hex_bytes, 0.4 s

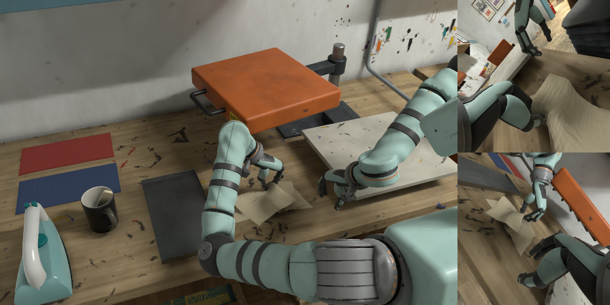R 248 757 782, -2 100 3, -51 -4 86, 39, tips 13 13 105, 18 65 105, 3 66 105. L 108 785 863, 1 100 0, -97 1 -26, 3, tips 14 -26 104, 15 -39 104, 3 -43 104. Camera 832, -1 61 79, 100 1 0

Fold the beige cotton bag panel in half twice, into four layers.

80180080080080080082880080080080080080080080080080E7FD7D1800800800FE880280C8088087E9813800800800
